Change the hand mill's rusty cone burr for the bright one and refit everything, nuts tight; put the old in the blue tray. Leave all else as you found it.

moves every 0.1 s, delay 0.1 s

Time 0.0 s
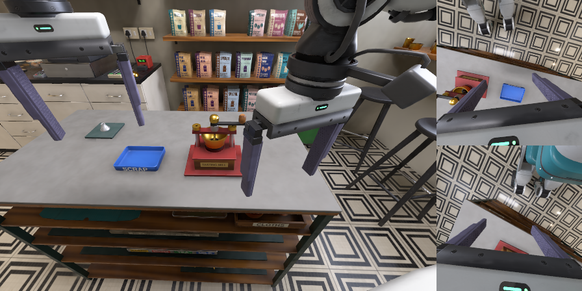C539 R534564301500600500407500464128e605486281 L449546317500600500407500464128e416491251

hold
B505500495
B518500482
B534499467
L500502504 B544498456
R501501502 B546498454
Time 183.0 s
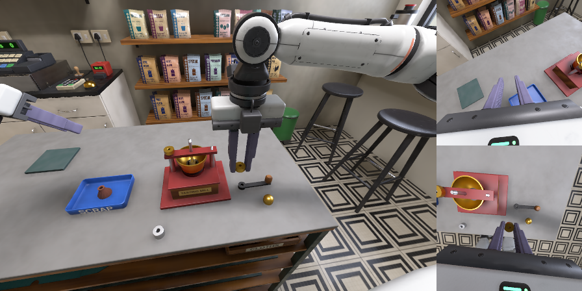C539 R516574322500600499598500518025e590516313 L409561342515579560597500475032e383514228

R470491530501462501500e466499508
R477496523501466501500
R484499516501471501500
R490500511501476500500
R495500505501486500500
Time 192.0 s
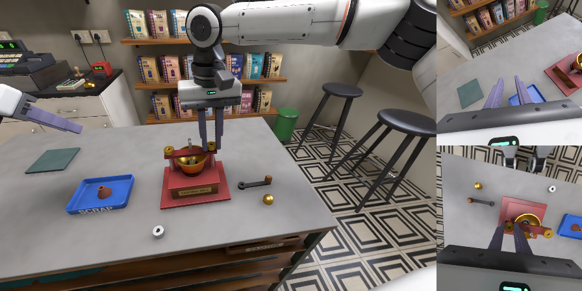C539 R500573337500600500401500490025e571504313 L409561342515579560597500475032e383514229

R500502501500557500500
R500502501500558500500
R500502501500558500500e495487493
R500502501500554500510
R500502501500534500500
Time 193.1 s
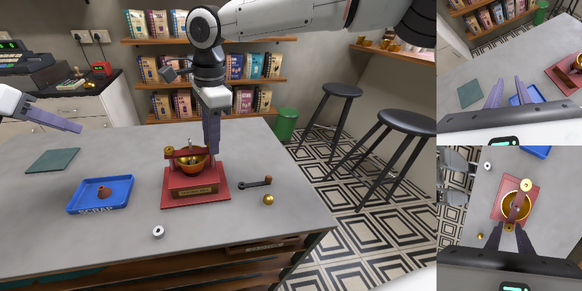C539 R500574338500600500463500593035e568496308 L409561342515579560597500475032e383514228

R500499500500476500500
R500499500500451500500e503509506
R501500500500443500500
R500500500500442500500e503511506
R500501500500442500500
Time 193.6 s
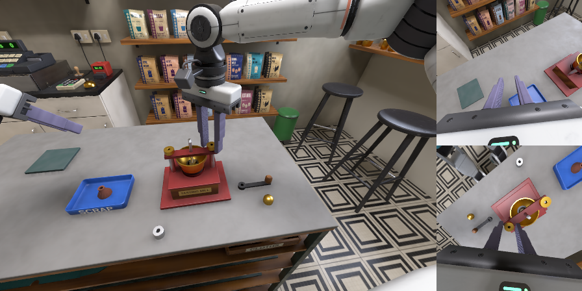C539 R500574338500600500412500547035e570500311 L409562342515579560597500475032e383514228

R500500500500443500500e502511506
R500500500500442500500
R500500500500442500500e501509505
R500500500500443500500
R500500500500442500500
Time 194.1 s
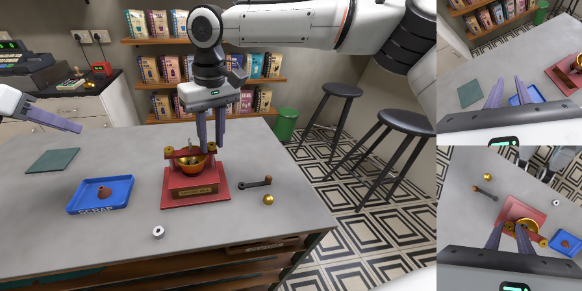C539 R500574338500600500418500442035e571506314 L409562342515579560597500475032e383514228

R500501500500442500500e500508503
R500500500500442500500
R499500499500442500500
R500500500500443500500e500507503
R500500501500443500500
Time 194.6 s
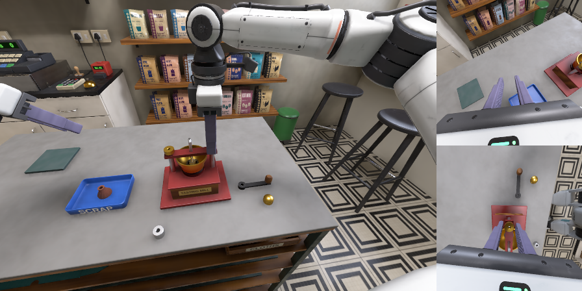C539 R500574337500600499515499401035e572511316 L409561342515579560597500475032e383514228

R500500500501442500500e500505502
R500501500500442500500
R500500500500442500500
R500500500500442500500e501507502
R500500500500442500500
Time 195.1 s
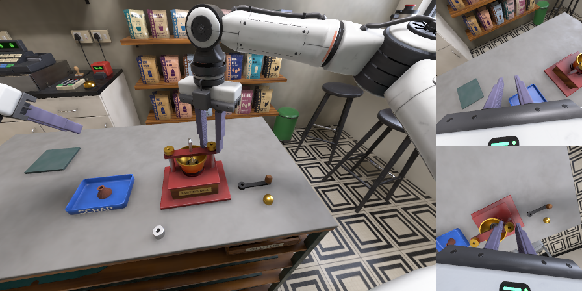C539 R500574338500600500595500470035e572516317 L409561342515579560597500475032e383514228

R500500500500443500500e500506502
R500500500500447500465
R500500500500467500500
R500501500500488500500
hold
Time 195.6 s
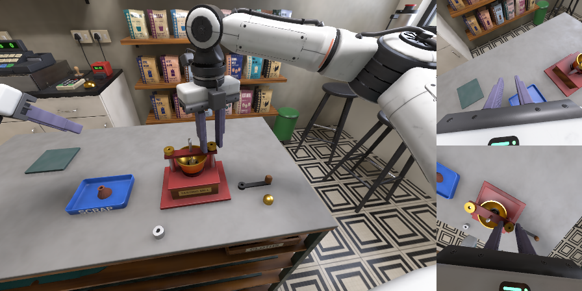C539 R500574338500600500587500550035e571519319 L409562342515579560597500475032e383514228

hold
hold
R500500500500505500500
R500500500500525500500e501495498
R500501500500546500500
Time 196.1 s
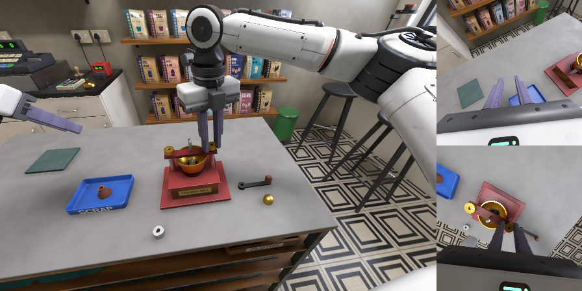C539 R500574338500600500590500544025e571519319 L409562342515579560597500475032e383514228

R500501500500556500500e501493498
R500501500500558500500
R500501500500558500500
R500501500500558500500e501492497
R499501500500557500500
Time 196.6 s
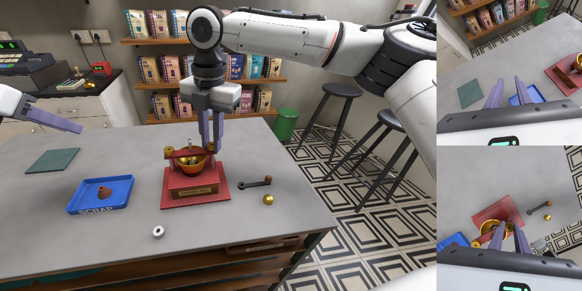C539 R500574338500600500582500443025e572516318 L409562342515579560597500475032e383514228

R499501500500557500500
R499501500500558500500e500492497
R499501500500558500500
R499501500500558500500e499491496
R499501501500558500500
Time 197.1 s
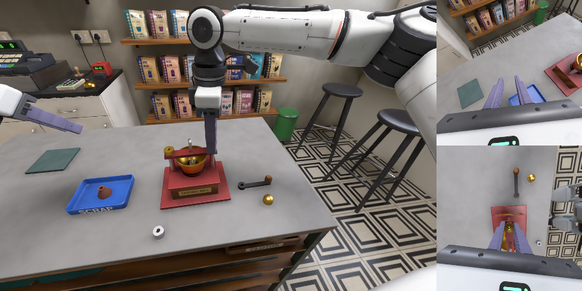C539 R500574338500600500486500401025e572511316 L409562342515579560597500475032e383514229

R499501501500558500500e498491496
R499501501500558499500
R499501501500558499500e497490496
R499501501501558500500
R500501501501557500500e498489495
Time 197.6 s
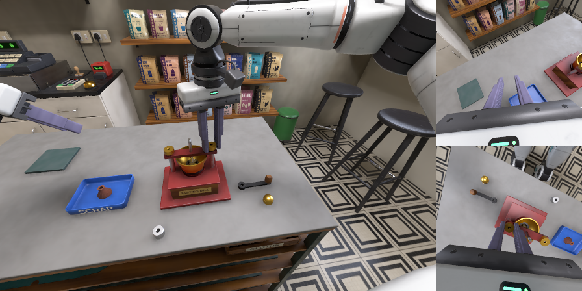C539 R500574337500600499409500458025e571506314 L409561342515579560597500475032e383514228

R500501501500557500500
R500501501500558500500e496489494
R500501501500558500500
R500501501500558499500e495488493
R500501501500554499510
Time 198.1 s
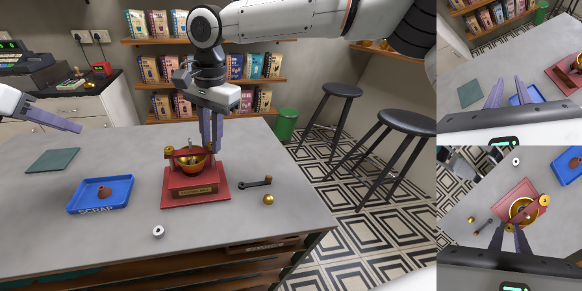C539 R500574337500600500429500570025e570500311 L409561342515579560597500475032e383514229

R500501501500533500500
R501501501500511500500
hold
R500499500500496500500
R499499500500475500500
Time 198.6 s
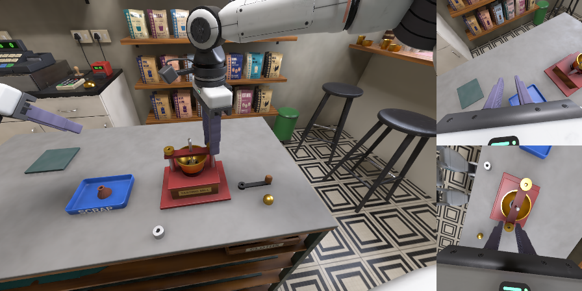C539 R500574338500600500463500593035e569497309 L409561342515579560597500475032e383514228

R500499500500453500500e502507505
R500500500500444500500
R500500499500443500500
R500500500500442500500e502510505
R500500500500442500500
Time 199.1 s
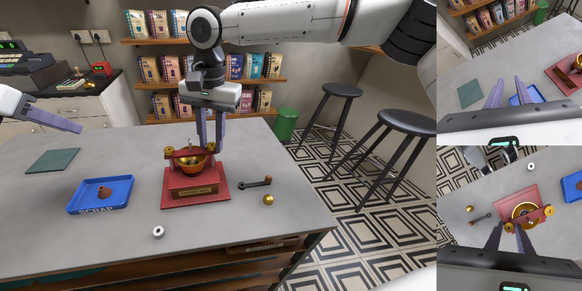C539 R500574337500600500404500527035e570502312 L409562342515579560597500475032e383514228

R500500500500442500500
R500500500500443500500e501509504
R500500500500443500500
R500500500500442500500
R500501500500442500500e501508504
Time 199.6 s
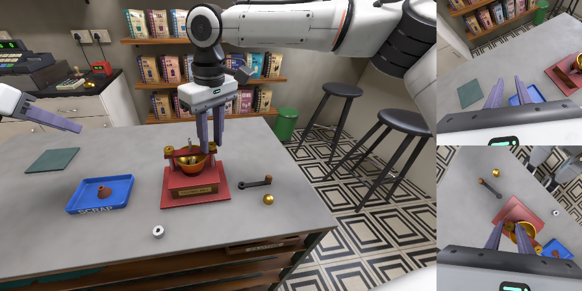C539 R500574338500600500433500426035e571507314 L409561342515579560597500475032e383514228

R500500500500442500500
R500500500500442500500
R500501501500443500500e501507502
R500500500500443500500
R500499499501442500500
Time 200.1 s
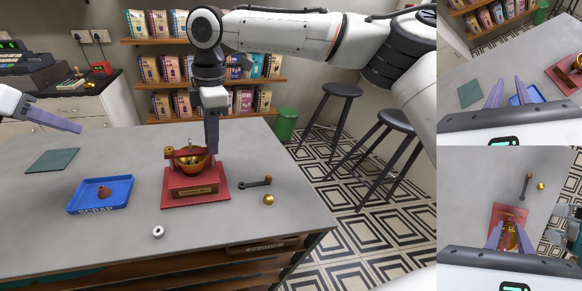C539 R500574338500600499526499403035e572512316 L409562342515579560597500475032e383514228

R500500500500442500500e501506502
R500501501500442500500
R500500500500442500500
R500500500500442500500e501507502
R500500500500442500500
